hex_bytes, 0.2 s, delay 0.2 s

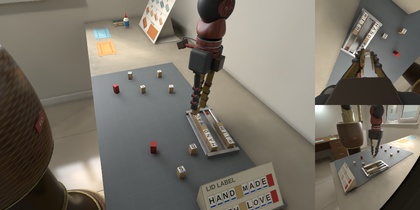R 118 388 464, -5 100 -5, -65 -7 -76, 17. Camera 522, -1 65 76, 100 2 0

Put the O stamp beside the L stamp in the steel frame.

8A06C08887EF7D1A6FE5C
